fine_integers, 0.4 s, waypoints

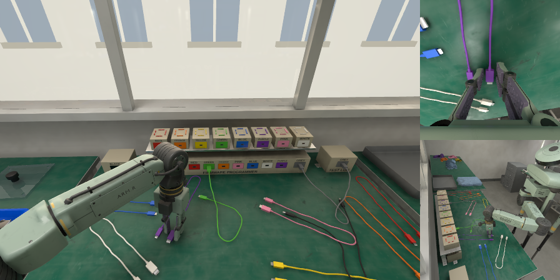R 557 217 22, -16 1 -99, -7 -100 0, 26. Base. Camera 242 22 568, 82 21 -54, 25 -97 0
55715,21725,2158,-31240,1042,2481,2617,0,0,0

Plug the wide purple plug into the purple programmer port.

55699,21773,2036,-31198,1010,2523,30,2,3,1
